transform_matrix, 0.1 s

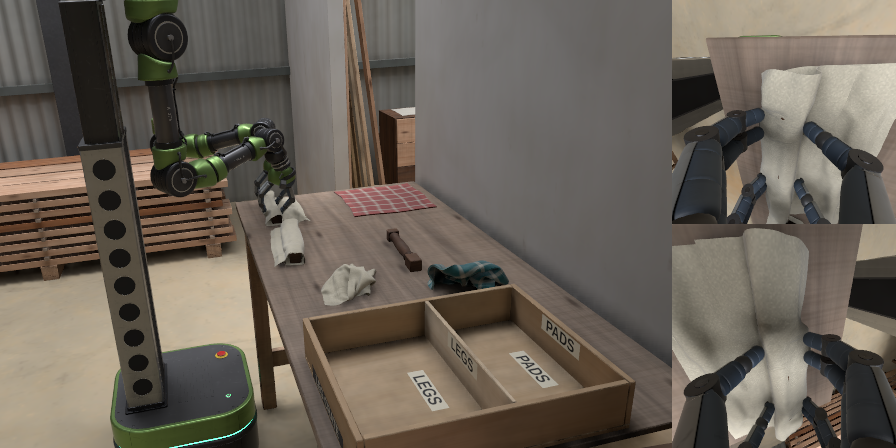R 372 -36 28, -31 11 -94, -95 1 31, 42, tips 0 -30 145, 12 29 147, -12 29 147. L 376 76 28, -32 -9 -95, 95 -7 -31, 42, tips 0 30 145, 12 -29 146, -12 -29 147. Base. Camera 104 -1969 685, 23 91 -35, 97 -26 -4
right matrix: -0.043 -0.951 -0.307 0.372 -0.993 0.008 0.114 -0.036 -0.106 0.310 -0.945 0.028; gripper: 0.042; thumb: 0.000 -0.030 0.145; index: 0.012 0.029 0.147; middle: -0.012 0.029 0.147
left matrix: 0.042 0.948 -0.316 0.376 0.994 -0.073 -0.085 0.076 -0.104 -0.310 -0.945 0.028; gripper: 0.042; thumb: 0.000 0.030 0.145; index: 0.012 -0.029 0.146; middle: -0.012 -0.029 0.147
base: 0.000 0.000 0.000

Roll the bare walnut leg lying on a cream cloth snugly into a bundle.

right matrix: -0.043 -0.947 -0.319 0.371 -0.994 0.008 0.111 -0.035 -0.102 0.322 -0.941 0.026; thumb: 0.000 -0.031 0.145
left matrix: 0.042 0.944 -0.327 0.375 0.993 -0.075 -0.088 0.076 -0.108 -0.321 -0.941 0.026; thumb: 0.000 0.029 0.145; middle: -0.012 -0.028 0.146
